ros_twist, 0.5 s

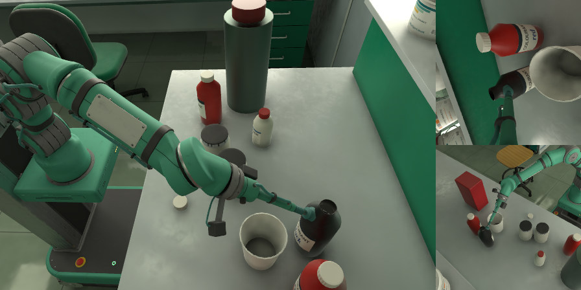R 827 -286 165, 80 0 -60, -60 7 -80, 0. Camera 668 -566 746, -7 63 -77, 100 5 -5

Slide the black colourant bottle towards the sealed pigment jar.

twist: {linear: {x: -0.094, y: 0.112, z: 0.003}, angular: {x: 0.00, y: 0.00, z: 0.00}}
gripper: {position: 0.000}
